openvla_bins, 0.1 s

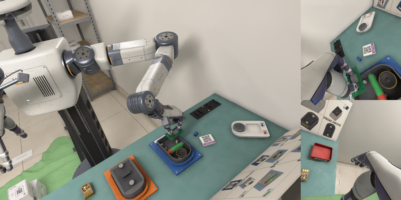R -381 141 539, 17 79 59, 16 57 -81, 96, tips 15 -12 123, 21 106 124, 4 106 125, -13 107 122, -28 104 102. L 98 119 754, 17 78 60, -82 45 -36, 9, tips 15 -28 125, 16 -60 126, 6 -45 63, -10 -42 56, -22 -41 51. Base. Camera 631, -17 -79 -59

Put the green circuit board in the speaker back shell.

128 128 128 128 128 128 255 128 128 128 128 128 128 128 128 128 128 128 128 128 128 128 124 130 127 128 128 128 0 128 128 128 128 128 128 128 128 128 128 128 128 128 128 128 128 128 128
